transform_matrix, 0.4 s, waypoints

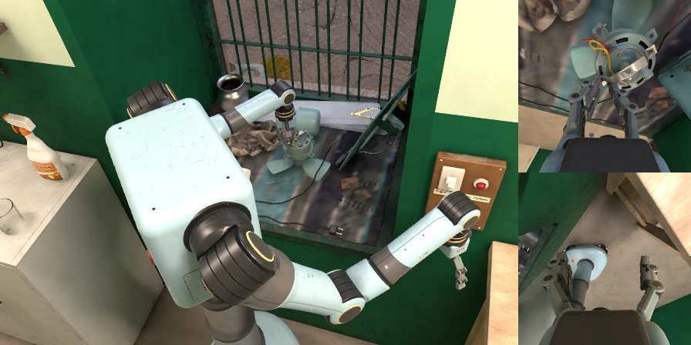R 516 -241 248, 0 0 -100, 0 -100 0, 104. L 444 458 135, 1 0 -100, 91 -41 1, 16. Camera -49 -677 1342, 21 65 -73, 90 -43 -12
right matrix: 1.000 0.000 0.000 0.516 0.000 -1.000 0.000 -0.241 0.000 0.000 -1.000 0.248; gripper: 0.104
left matrix: 0.405 0.914 0.013 0.444 0.914 -0.405 0.000 0.458 0.005 0.012 -1.000 0.135; gripper: 0.016

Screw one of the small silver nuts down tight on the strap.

right matrix: 1.000 0.000 0.001 0.516 0.000 -1.000 0.000 -0.241 0.001 0.000 -1.000 0.248
left matrix: 0.531 0.848 0.009 0.441 0.848 -0.531 0.001 0.460 0.006 0.007 -1.000 0.135; gripper: 0.008
